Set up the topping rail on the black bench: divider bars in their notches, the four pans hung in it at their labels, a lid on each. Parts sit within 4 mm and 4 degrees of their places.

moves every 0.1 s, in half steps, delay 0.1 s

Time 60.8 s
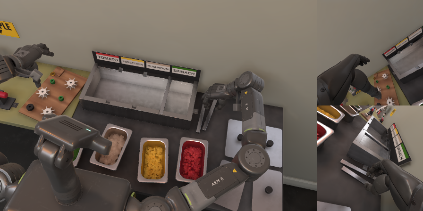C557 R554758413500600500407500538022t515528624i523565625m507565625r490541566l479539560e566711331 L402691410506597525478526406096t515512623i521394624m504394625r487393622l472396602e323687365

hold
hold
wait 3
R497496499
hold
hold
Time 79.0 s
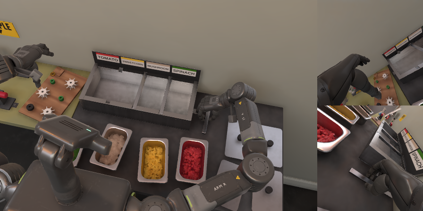C557 R548766405500600500404500527013t515529624i524558625m506558625r490541562l479540556e569714325 L402691410506597525478526406096t515512623i521394624m504394625r487393622l472396602e323687365

Ri500499500m500499500r500500502
hold
Rt500502500i500497500m500496500l501500501
Rt501508498i499494498m500495498
Rt502516495i498492497m500492496r499500498l500500498
Rt502521493i498490496m499490495r499500497
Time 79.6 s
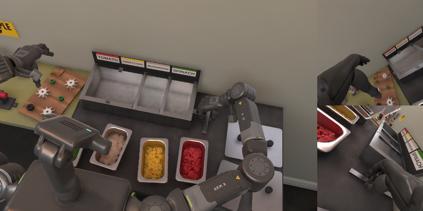C557 R548766405500600500404500527012t515529624i524557625m506557625r490541564l479540558e569714325 L402691410506597525478526406096t515512623i521394624m504394625r487393622l472396602e323687365

Rl500500498
Rr500500497l501501498
Rl501501498
Rr500501497l501501498
Rr500501497l500500498
hold
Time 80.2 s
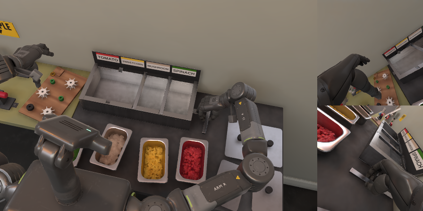C557 R548766405500600500404500527010t515531624i524556625m506556625r490541559l479541553e569714325 L402691410506597525478526406096t515512623i521394624m504394625r487393622l472396602e323687365

R499490498r500501498l500501498
R499476498
R497460495
R496448488502500499500
R494432480502498499500
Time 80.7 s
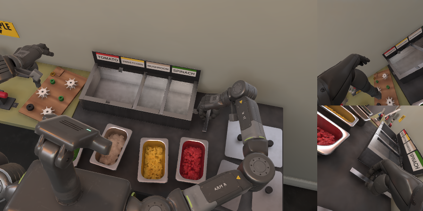C557 R548762405500600500404500527010t515531624i524556625m506556625r490542556l478542551e570712325 L402691410506597525478526406096t515512623i521394624m504394625r487393622l472396602e323687365

R489412472
R469410476
R440424489502500499500
R413448508
R399472522503498501500
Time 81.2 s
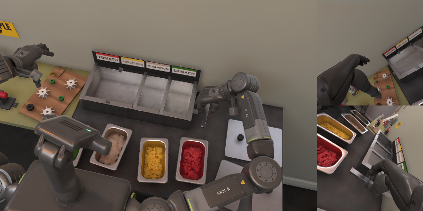C557 R540742400501600501403500526010t515531624i524556625m506556625r490542556l478542551e571705322 L402691409506597525478526406096t515512623i521394624m504394625r487393622l472396602e323687365

R393488530
R394496531e475488550
R394496531
R394496531502498499500
R394498532
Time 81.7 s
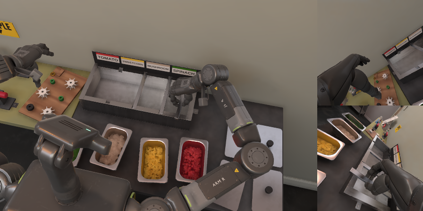C557 R513740408501600502403500525010t515531624i524556625m506556625r490542556l478542551e564703335 L402691410506597525478526406096t515512623i521394624m504394625r487393622l472396602e323687365

R394498532
R394498532503500501500
R396496531
R396496531504500500500
R396496531
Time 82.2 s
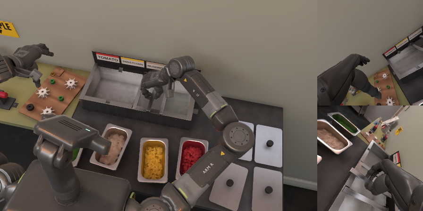C557 R486740417501600503403500524010t515531624i524556625m506556625r490542556l478542551e551701351 L401691410506597525478526406096t515512623i521394624m504394625r487393622l472396602e323687365

R396496531503498501500
R395496533
R399498531t501519494r500501499
R402498529502500499500
R419498523
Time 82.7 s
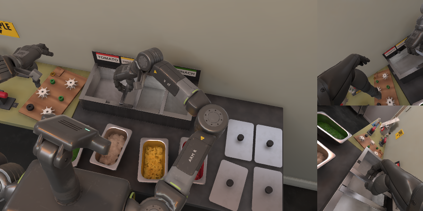C557 R462740425501600504403500523010t515531624i524556625m506556625r490542556l478542551e536700362 L401691410506597525478526406096t515512623i521394624m504394625r487393622l472396602e323687365

R442496515503500501500
R468496508
R489496501503500501500
hold
hold
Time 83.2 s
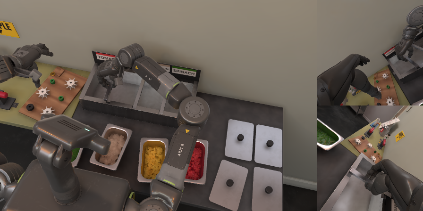C557 R449740429501600505403500523010t515531624i524556625m506556625r490543556l478542551e525699367 L401691410506597525478526406096t515512623i521394624m504394625r487393622l472396602e323687365

hold
hold
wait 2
R504498498
hold
hold
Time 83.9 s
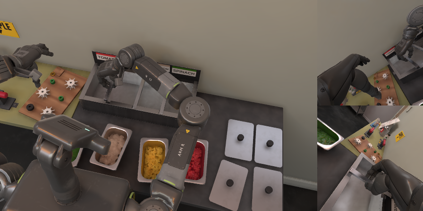C557 R449740429501600505403500523010t515531624i524556625m506556625r490543556l478542551e525699367 L401691410506597525478526406096t515512623i521394624m504394625r487393622l472396602e323687365

hold
R501508502
R501520506503498501500
R500524504
R502516499
R503506496
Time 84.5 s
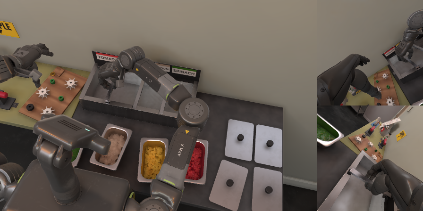C557 R449744430501600506403500522010t515531624i524556625m506556625r490543556l478542551e525701368 L401691410506597525478526406096t515512623i521394624m504394625r487393622l472396602e323687365

R507502496
R509500495
R511500494
R511500494498498501500
R508498494496500500500
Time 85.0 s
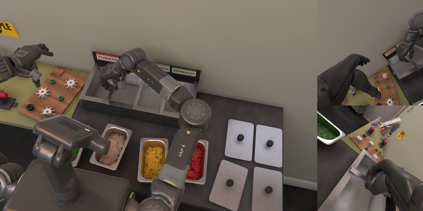C557 R451745429501600506402499522010t515531624i524556625m505556625r490543556l478542551e527702367 L401691410506597525478526406096t515512623i521394624m504394625r487393622l472396602e323687365

R505500493492500502500
R502504495488500504500t500519493i498489496m500491496
R497504495
R495504496
R493502495
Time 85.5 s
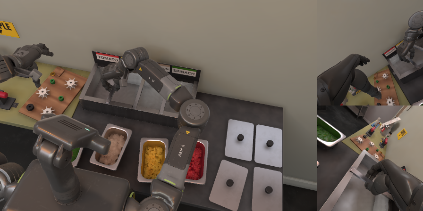C557 R451746429499600500403499522009t515531624i524556625m506556625r490543556l478542551e525703368 L401691410506597525478526406096t515512623i521394624m504394625r487393622l472396602e323687365

R494500497
R492500498
R495500498
R499502498
R504504498
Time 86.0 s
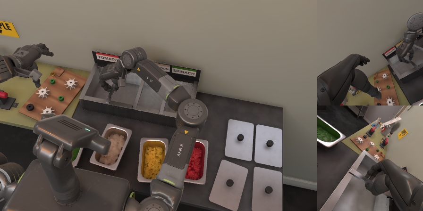C557 R449746429499600500403499522010t514531624i524556625m506556625r490543556l478542551e524704368 L401691410506597525478526406096t515512623i521394624m504394625r487393622l472396602e323687365

R506506499
R506504499
R504500498500500500500
hold
hold
Rt501510497i499495498m500495498
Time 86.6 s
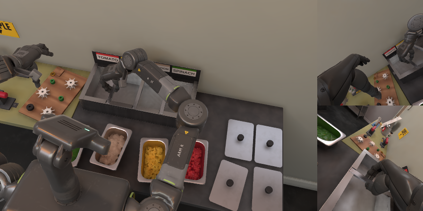C557 R450748429499600499403499522009t514531624i524556625m506556625r490543556l478542551e524704368 L401691410506597525478526406096t515512623i521394624m504394625r487393622l472396602e323687365

Rt500501500i500499500m500499500
Rt500499500i500501500m500501500
Rt500499500i500502500m500502500
Rt500498500i500502500m500502500
Rt500498500i500503500m500503500
Rt500492500i500511500m500511500r500499504l500498502
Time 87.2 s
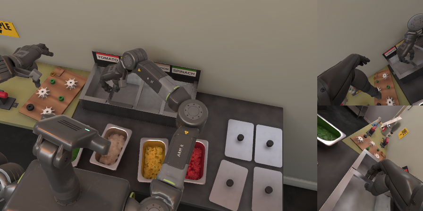C557 R450748429499600499402499522015t514528624i524558625m506558626r490543556l478542551e524704368 L401691410506597525478526406096t515512623i521394624m504394625r487393622l472396602e323687365

Rt501491500i500513500m500514500l501498503
Rt501494501i500511500r500498507l501498506
Rt501499501
Rt500501500r500500503l500499503
Rr500500502l500500502
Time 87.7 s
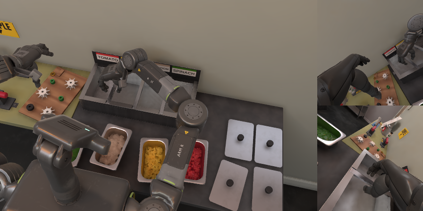C557 R450748429499600499402499522036t515521625i524572625m506572626r490541563l479539557e524704368 L401691410506597525478526406096t515512623i521394624m504394625r487393622l472396602e323687365

R501490497r500500502l500500502
R501478497
R510464490r500500502l500500502
R526458477r500499501
R548460458
R568474441
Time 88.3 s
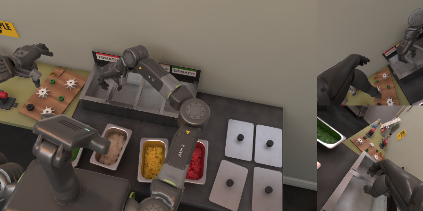C557 R452742428499600499403499522036t515522624i524572625m506573626r490541566l479539560e527701367 L401691410506597525478526406096t515512623i521394624m504394625r487393622l472396602e323687365

R582484429
R587488426
R585488425e583496435
R585490425e579494428
R585492425
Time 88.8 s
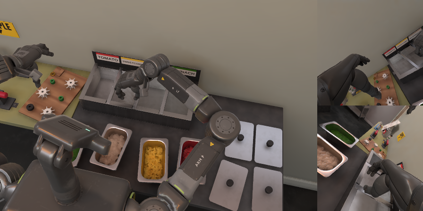C557 R473738409499600500403499522036t515522624i524572625m506573626r490540566l479539560e552699349 L401691410506597525478526406096t515512623i521394624m504394625r487393622l472396602e323687365

R587492426499500503500
R589498425501498511500
R589502425503498523500
R590506427505498531500
R590508427506498533500
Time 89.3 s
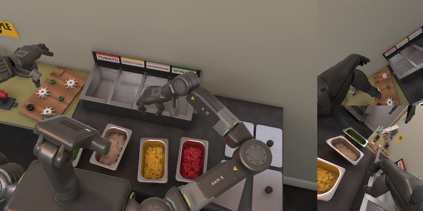C557 R495737391488599502403488522036t515522624i524572625m506573626r490540566l479539560e570706323 L401691410506597525478526406096t515512623i521394624m504394625r487393622l472396602e323687365

R589510425506496533500
R587510426506496533500
R588510428504498534500
R588512428504498534500
R590512427506498533500
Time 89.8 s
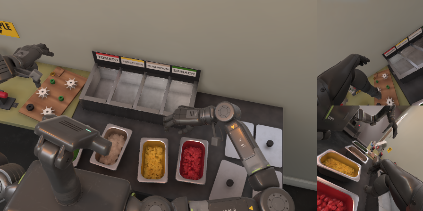C557 R514739375463592507409462518036t515522624i524572625m506573626r490540566l479539560e576711297 L402691410506597525478526406096t515512623i521394624m504394625r487393622l472396602e323687365

R587512426507496535500
R585512430506496533500
R580512433505496531500
R567510444504498525500
R548508458503498519500
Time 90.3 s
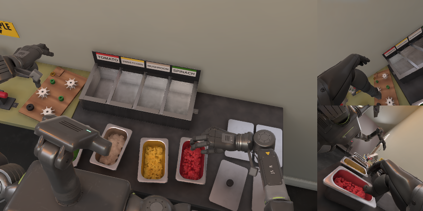C557 R537742355435575512426434513036t515522624i524572625m506573626r490540566l479539560e575709276 L402691409506597525478526406096t515512623i521394624m504394625r487393622l472396602e323687365

R528506476501498511500
hold
hold
hold
hold
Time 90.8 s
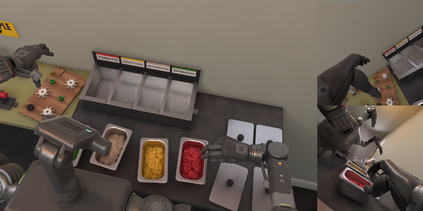C557 R542743351430570512431429512036t515522624i524572625m506573626r490540566l479539560e575709275 L402691409506597525478526406096t515512623i521394624m504394625r487393622l472396602e323687365

hold
R496498502
hold
R496498500
hold
hold
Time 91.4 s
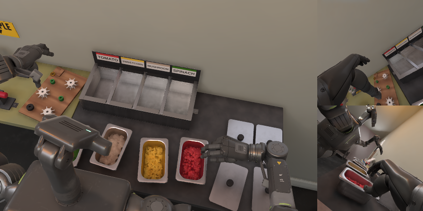C557 R542743351430571512430429512036t515522624i524572625m506573626r490540566l479539560e575709275 L402691409506597525478526406096t515512623i521394624m504394625r487393622l472396602e323687365

hold
R500510500
R500524500
R498540501
R496546500
R492544502
